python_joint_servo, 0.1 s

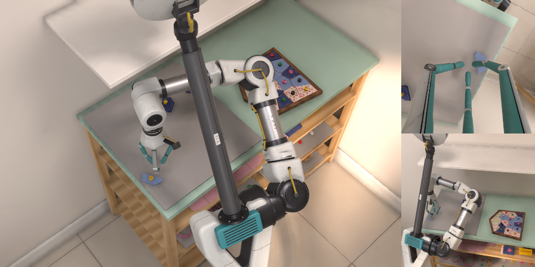R joints 156 13 -90 98 -58 93 172, 496 99 57, 1 -1 -100, -7 100 -1, 23, tips 0 -18 200, 16 9 199, -16 9 199. Torso joints 14. Base. Camera -341 362 1445, 52 -26 -81, -45 -89 0
arm.servo_j([2.715, 0.218, -1.577, 1.711, -1.017, 1.615, 2.999])
arm.gripper.move(0.023)
arm.move_thumb(0.000, -0.018, 0.200)
arm.move_index(0.016, 0.009, 0.199)
arm.move_middle(-0.016, 0.009, 0.199)
torso.move(0.014)
base.move(0.000, 0.000, 0.000)

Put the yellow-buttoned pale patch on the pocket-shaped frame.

arm.servo_j([2.728, 0.141, -1.590, 1.691, -0.993, 1.562, 3.029])
arm.move_middle(-0.015, 0.009, 0.199)
